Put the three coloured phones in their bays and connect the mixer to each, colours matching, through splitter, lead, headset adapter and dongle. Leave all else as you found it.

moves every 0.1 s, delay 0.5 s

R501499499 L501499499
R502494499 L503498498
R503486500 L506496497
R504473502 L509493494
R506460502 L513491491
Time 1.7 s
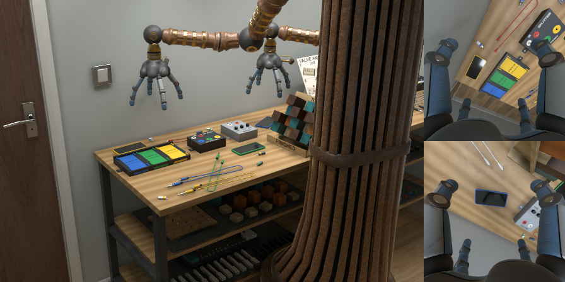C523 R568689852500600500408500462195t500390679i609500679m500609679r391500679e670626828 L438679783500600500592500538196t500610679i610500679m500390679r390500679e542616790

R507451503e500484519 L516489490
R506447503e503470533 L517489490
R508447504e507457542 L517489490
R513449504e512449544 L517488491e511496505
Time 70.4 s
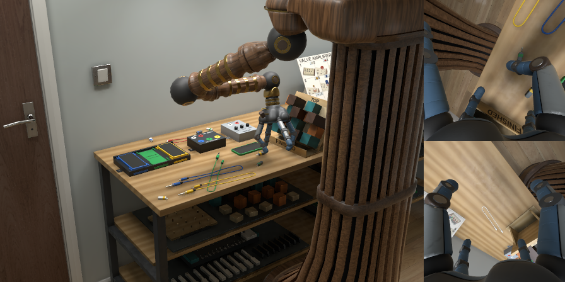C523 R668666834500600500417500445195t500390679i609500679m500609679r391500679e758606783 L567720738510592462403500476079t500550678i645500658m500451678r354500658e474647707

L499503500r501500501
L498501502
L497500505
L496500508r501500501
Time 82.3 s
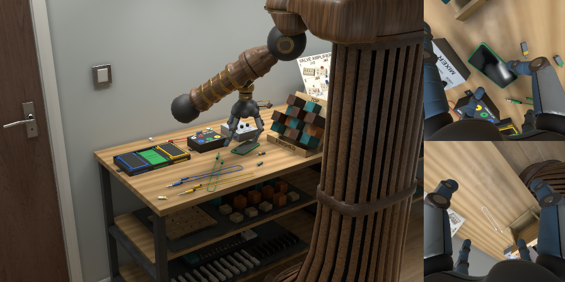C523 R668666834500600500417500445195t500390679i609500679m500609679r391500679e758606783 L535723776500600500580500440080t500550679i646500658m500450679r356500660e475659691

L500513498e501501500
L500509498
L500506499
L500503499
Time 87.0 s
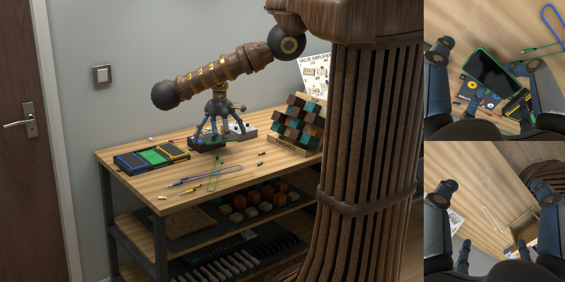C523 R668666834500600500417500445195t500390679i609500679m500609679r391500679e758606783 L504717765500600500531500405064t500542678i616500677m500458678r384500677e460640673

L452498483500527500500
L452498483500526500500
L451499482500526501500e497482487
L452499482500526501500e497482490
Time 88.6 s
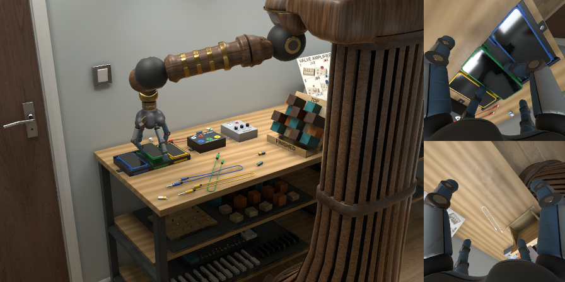C523 R668666834500600500417500445195t500390679i609500679m500609679r391500679e758606783 L435721743500600500417500444064t500542678i616500677m500458678r384500677e451613646

hold
L501503500500501499500
L501506500
L501507500
L500506499
L501505499
L501505499
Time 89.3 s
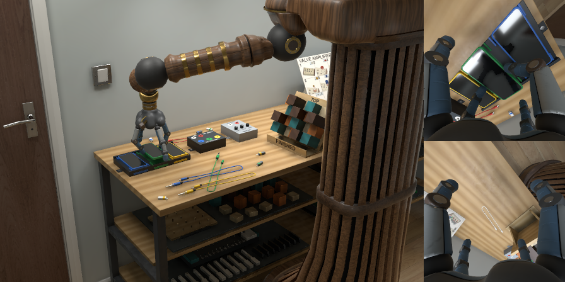C523 R668666834500600500417500445195t500390679i609500679m500609679r391500679e758606783 L435721743500600500417500444064t500542678i616500677m500458678r384500677e451613646

L500505499
L500504499
L500502501500501500500
hold
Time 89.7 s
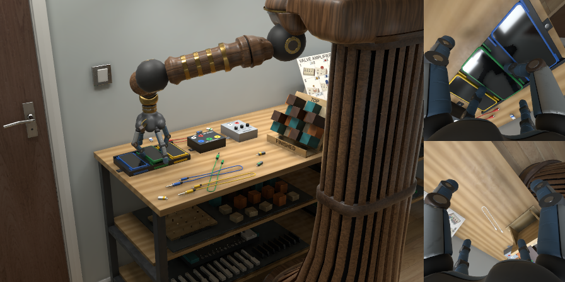C523 R668666834500600500417500445195t500390679i609500679m500609679r391500679e758606783 L435724743501600500417501444064t500542678i616500677m500458678r384500677e452615647

L500500501
hold
hold
hold
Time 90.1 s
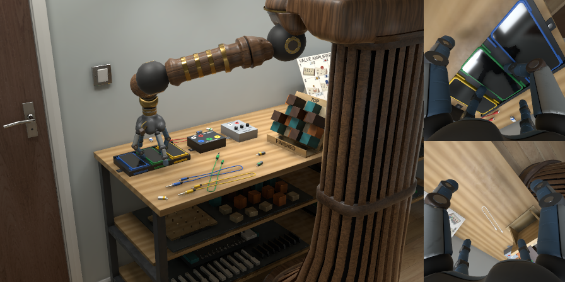C523 R668666834500600500417500445195t500390679i609500679m500609679r391500679e758606783 L435727743501600500417501444064t500542678i616500677m500458678r384500677e452617648

L500499499
hold
hold
hold
Lt500492497m500513495
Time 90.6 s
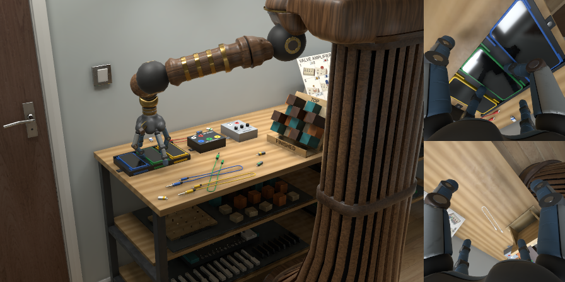C523 R668666834500600500417500445195t500390679i609500679m500609679r391500679e758606783 L435727744501600500416501445064t500542678i616500677m500458678r384500677e452617648

Lt500499500m500502500
Lt500501500m500499500
Lt500501500m500499500
L501500499t500502500m500498500
Lt500502500m500498500
Lt500503500m500497500
Lm500498500
hold
Lt500502500
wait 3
Lt500500499
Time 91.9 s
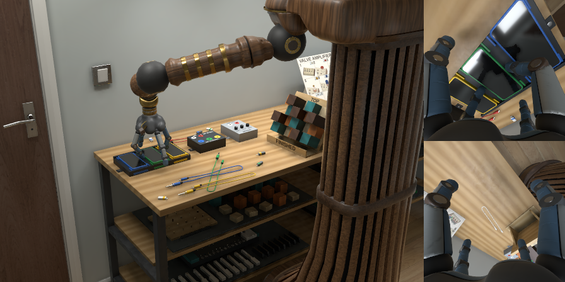C523 R668666834500600500417500445195t500390679i609500679m500609679r391500679e758606783 L435727744501600500416500445074t500547678i616500677m500454678r384500677e452617648

L500498499m500500499
L500493500t500499500
L500488500i510500495m500499500r490500495
L501485499t500500501i517500491m500498501r483500490
L501484499t500501501i517500490r479500487
L500486499i516500489r484500489
L500489499i513500490r487500490
L500494499t500501500r491500493
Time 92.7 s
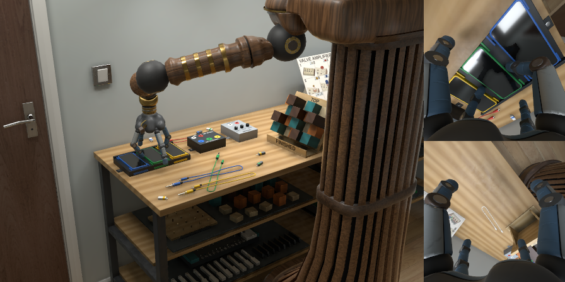C523 R668666834500600500417500445195t500390679i609500679m500609679r391500679e758606783 L435725744501600500416500445074t500547678i616500677m500454677r384500677e452616648

Li506500496r494500495
Li503500498
Li503500498
Lm500499500r497500497
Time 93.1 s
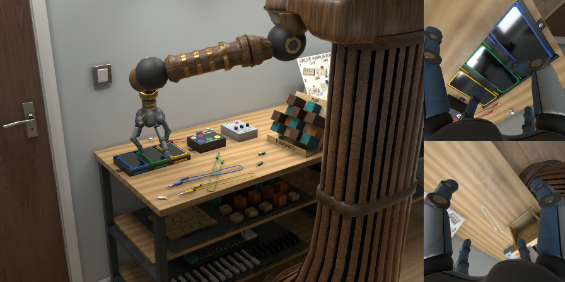C523 R668666834500600500417500445195t500390679i609500679m500609679r391500679e758606783 L435719744501600500416500445076t500548679i636500665m500452678r362500664e451613647

Lt500509503m500490503
Lt500528505m500471505
Lt500548503m500452503
Lt500546498m500450497
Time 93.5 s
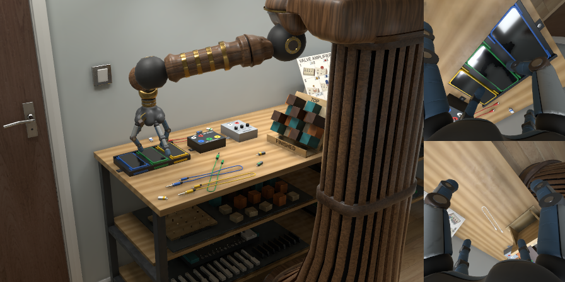C523 R668666834500600500417500445195t500390679i609500679m500609679r391500679e758606783 L435718744501600500416501445077t500549679i644500659m500452678r357500660e451612647

Lt500530496m500465495
Lt500518496r496500496
Lt500509498
hold
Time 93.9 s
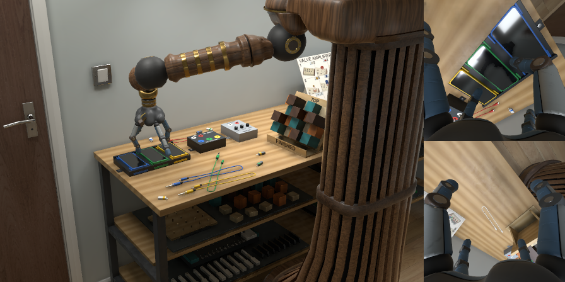C523 R668666834500600500417500445195t500390679i609500679m500609679r391500679e758606783 L435718744501600500416501445114t500567683i646500658m500434683r357500660e451612647

Lt500499500
Lt500498500
L500497499
L500494499500499500500
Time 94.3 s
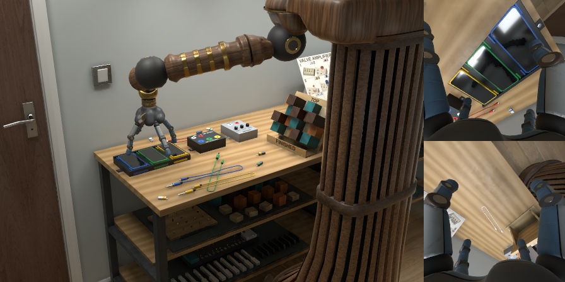C523 R668666834500600500417500445195t500390679i609500679m500609679r391500679e758606783 L435718744501600500416501445196t500609680i646500658m500392679r357500660e451612647

L501490498500498500500
L502488496500495500500t500497500m500502500r497500497e499492498
L502490491500490499500t500492500m500508500e500493493
L503493488500485499500t500488500m500511500
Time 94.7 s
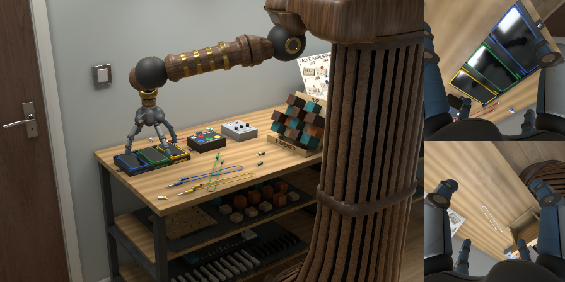C523 R668666834500600500417500445195t500390679i609500679m500609679r391500679e758606783 L435718744501600500416501445196t500610679i646500658m500391679r357500660e451612647

L503497485500481500500t500490500m500511500
L503500483499479500500t500492499m500510499
L504502483499478500500t500495500m500511500
L504502483500478500500t500495500m500511500e504504487
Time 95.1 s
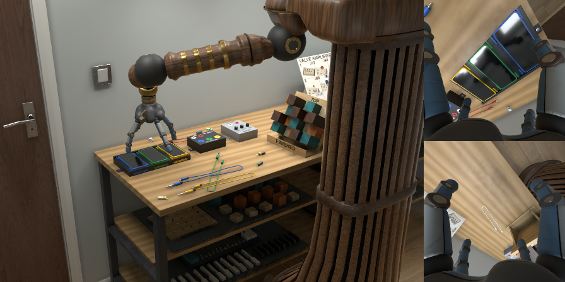C523 R668666834500600500417500445195t500390679i609500679m500609679r391500679e758606783 L435714742501600500420500440196t500608679i646500658m500392679r357500661e451610645

L505502483500479500500t500494500m500512500e504503487
L504502483499479499500t500493500m500511500e504503488
L504502484500478499500t500492500m500511500
L504501483500478500500t500492500m500512500
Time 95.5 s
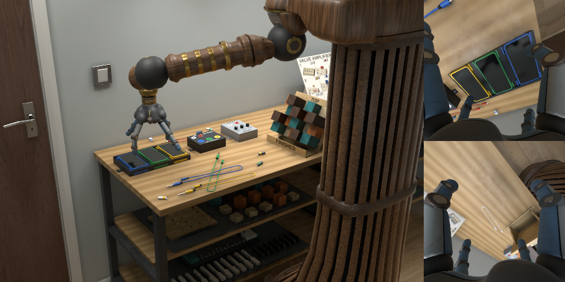C523 R668666834500600500417500445195t500390679i609500679m500609679r391500679e758606783 L437713736501600499442500419168t500594679i646500658m500407679r358500661e452610639

L504501483499479500500t500492500m500512500
L504501483499479500500t500492500m500512500
L504502483499478500500t500492500m500512500
L504502483500478500500t500492500m500512500e506503487
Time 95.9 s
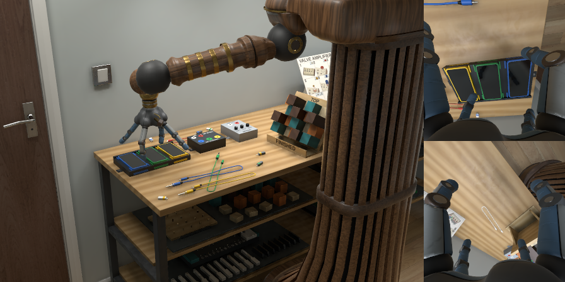C523 R668666834500600500417500445195t500390679i609500679m500609679r391500679e758606783 L438714729502600499472500404147t500587679i646500658m500421679r358500661e454612632

L504502483500479500500t500491500m500512500e507504486
L504501483499479499500t500489500m500513500e508507486
L505502484499478499500t500488500m500513497e508508487
L504502483499478500500t500488500m500513492e508505486
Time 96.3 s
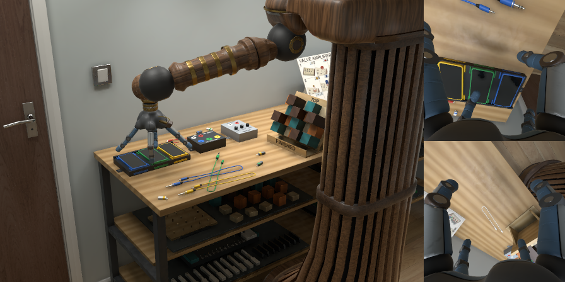C523 R668666834500600500417500445195t500390679i609500679m500609679r391500679e758606783 L440715721502600499506499400123t500577679i646500658m500435679r358500661e458615624

L504502483499479500500t500488500m500512489
L504501483500479500500t500488500m500512487
L504501483500478500500t500487496m500511491
L504502483499478500500t500487491m500511495
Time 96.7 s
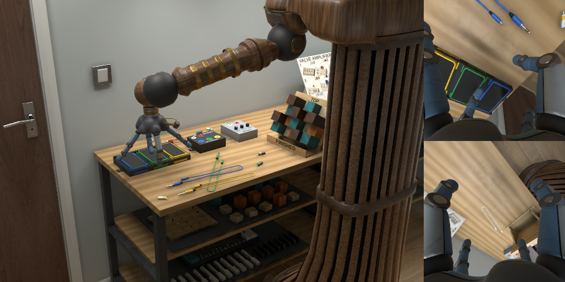C523 R668666834500600500417500445195t500390679i609500679m500609679r391500679e758606783 L441716714503600499540498408096t500565679i646500658m500449679r358500661e461617617

L504502483499479500500t500489488m500510498
L504501484499479500500t500489488m500506500e510506488
L504501483499478500500t500489492m500504500e510505488
L504502483499478500500e511507488
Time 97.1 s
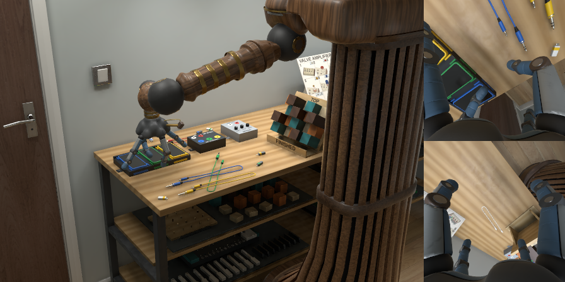C523 R668666834500600500417500445195t500390679i609500679m500609679r391500679e758606783 L443717707503600500568498427064t500549679i646500658m500466666r358500661e466620610

L504502483499479500500t500494499e512508487
L504501483499479500500t500496500e513508487
L505501483500478500500t500496500e514508488
L504501483499478500500r497500497
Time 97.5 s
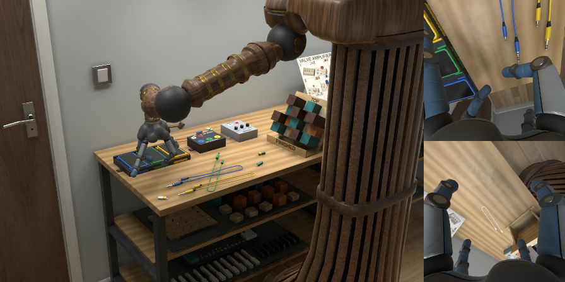C523 R668666834500600500417500445195t500390679i609500679m500609679r391500679e758606783 L444718700503600499589497454038t500534665i646500658m500476663r358500661e471624603

L504501483499479500500
L505502484499479500500e513507489
L504502484499478500500r497500497e506492489
L503501483499478500500e499477489
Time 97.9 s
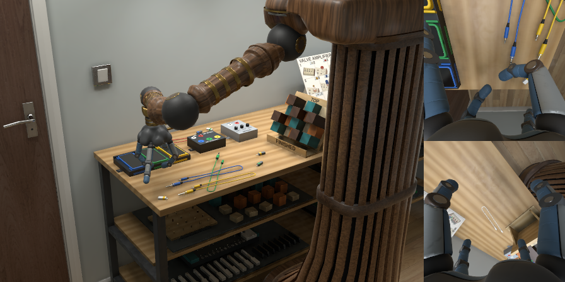C523 R668666834500600500417500445195t500390679i609500679m500609679r391500679e758606783 L446719692503600499599497487029t500526663i646500658m500477663r358500661e477627597

L504501483499479500500r497500497e497472490
L505501483500479500500r497500497e497469491
L504501483500478500500r497500497e496468493
L504501483499478499500r497500497e495469495
